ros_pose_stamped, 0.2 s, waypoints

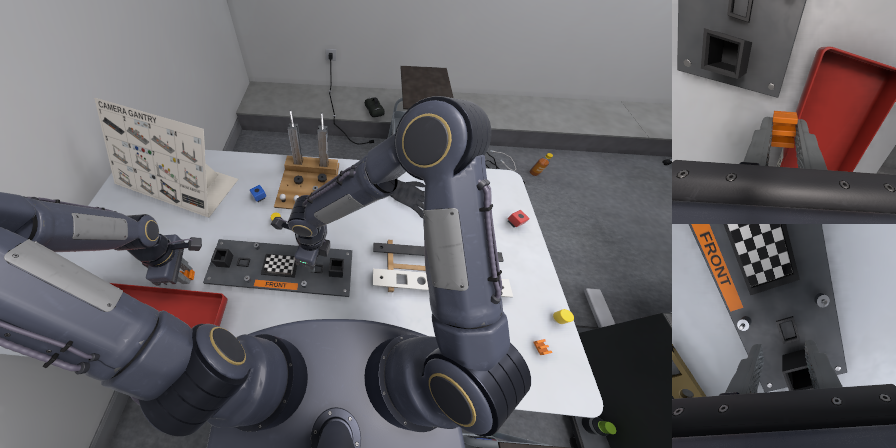R 356 63 92, 0 0 -100, 96 -29 0, 44. L 308 405 102, -1 0 -100, -99 -10 1, 23. Base. Head 0 58. Camera 42 2 786, 53 0 -85, 0 -100 0
right_pose: {position: {x: 0.3557, y: 0.0630, z: 0.0920}, orientation: {x: -0.804, y: -0.595, z: -0.003, w: 0.000}}
right_gripper: {position: 0.0440}
left_pose: {position: {x: 0.3076, y: 0.4051, z: 0.1015}, orientation: {x: 0.743, y: -0.669, z: -0.002, w: 0.003}}
left_gripper: {position: 0.0231}
base: {forward: 0.0000, left: 0.0000, turn_left: 0.000}
head: {pan: 0.002, tilt: 1.011}

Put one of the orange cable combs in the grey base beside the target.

right_pose: {position: {x: 0.3424, y: -0.0339, z: 0.0948}, orientation: {x: -0.850, y: -0.527, z: -0.001, w: -0.002}}
left_pose: {position: {x: 0.3598, y: 0.3252, z: 0.1020}, orientation: {x: 0.716, y: -0.698, z: 0.001, w: 0.000}}
left_gripper: {position: 0.0105}
base: {forward: 0.0004, left: -0.0005, turn_left: 0.000}
head: {pan: 0.002, tilt: 1.009}
